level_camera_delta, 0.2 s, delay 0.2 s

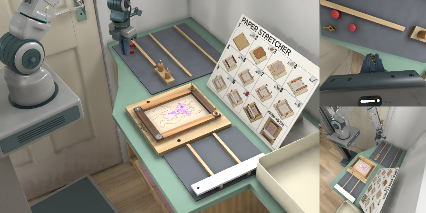R -204 991 1528, 0 100 0, 74 0 -67, 11. Base. Camera 1065, -4 64 76, 100 7 0

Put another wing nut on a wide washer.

R521498380499531500489 B500500500
